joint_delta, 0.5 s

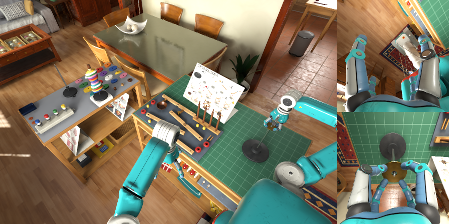R joints 81 139 -90 116 -73 81 -143, 190 -611 290, 1 -3 -100, 71 -70 3, 40, tips 0 -25 122, 31 0 122, 0 29 122, -25 0 122. L joints 114 25 -68 74 -68 102 -14, 418 -14 428, 0 0 -100, -1 -100 0, 126, tips 0 73 123, 73 0 123, 0 -73 123, -73 0 123. Torso joints 489. Base. Camera 177 223 1133, 46 -47 -76, -73 -68 -2

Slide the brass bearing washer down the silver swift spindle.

R493495478503491472500485t500507498i489500497m500491497r513500495 L501497499495500501498500 B500500500
